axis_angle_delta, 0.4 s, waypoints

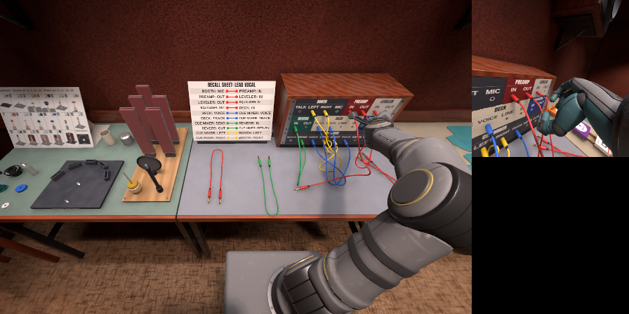R 555 -322 287, 65 -10 -75, 36 -83 42, 13, tips 14 21 91, 14 58 91, 5 37 63. Base. Head 0 49. Camera 17 158 710, 66 0 -75, 0 -100 0

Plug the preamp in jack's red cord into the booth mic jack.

position: -5.3 10.3 -1.8; rotation: 0.22 0.22 0.95 29.5; gripper: 1.4; thumb: 0.0 -0.1 0.1; index: 0.0 0.0 0.0; middle: 0.0 0.0 0.1
base: 0.0 0.0 0.0
